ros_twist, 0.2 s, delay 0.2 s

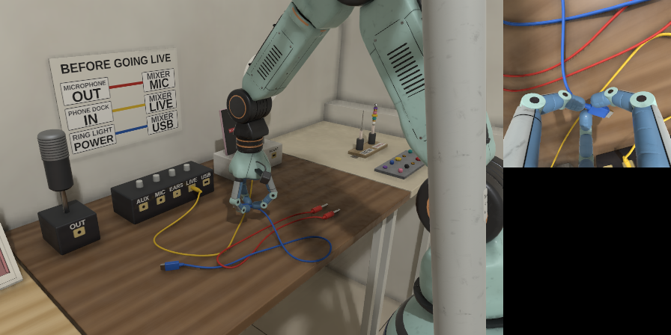R 407 7 46, -1 0 -100, 82 57 -1, 13, tips 0 -12 130, 15 5 132, -15 6 132. Base. Camera -166 620 493, 63 -68 -38, -73 -68 0

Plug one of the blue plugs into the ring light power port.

twist: {linear: {x: 0.076, y: -0.262, z: 0.002}, angular: {x: -0.03, y: 0.01, z: -0.43}}
gripper: {position: 0.000}
thumb: {thumb_x: 0.000, thumb_y: 0.000, thumb_z: 0.000}
index: {index_x: 0.000, index_y: 0.000, index_z: 0.000}
middle: {middle_x: 0.000, middle_y: 0.000, middle_z: 0.000}
cmd_vel: {linear: {x: 0.000, y: 0.000}, angular: {z: 0.00}}
